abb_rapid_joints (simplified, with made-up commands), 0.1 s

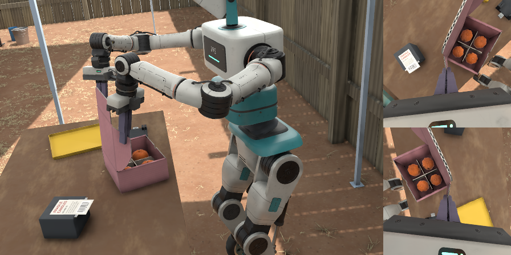R joints 86 30 -70 83 -97 96 -9, 561 -132 1017, 15 14 -98, 86 -50 6, 2. L joints 88 36 -74 92 -96 94 3, 538 152 1016, 17 -11 -98, -77 -63 -6, 2. Torso joints 368. Base. Camera 706 1440 1633, -27 -86 -42, -94 34 -9
T_ROB_R: MoveAbsJ [86.3,30.1,-69.9,83.0,-97.4,95.7,-9.2], v10, fine, tool0;
T_ROB_R: g_MoveTo 2.0;
T_ROB_L: MoveAbsJ [88.2,35.9,-73.6,91.6,-95.5,94.2,3.4], v10, fine, tool0;
T_ROB_L: g_MoveTo 2.0;
Set_torso [368.1];
Set_base [0.0,0.0,0.0];

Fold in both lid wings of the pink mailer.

T_ROB_R: MoveAbsJ [85.4,31.8,-69.9,89.4,-99.6,94.8,3.9], v300, fine, tool0;
T_ROB_R: g_MoveTo 3.4;
T_ROB_L: MoveAbsJ [87.8,36.7,-73.8,96.4,-97.6,93.7,16.1], v200, fine, tool0;
T_ROB_L: g_MoveTo 3.4;
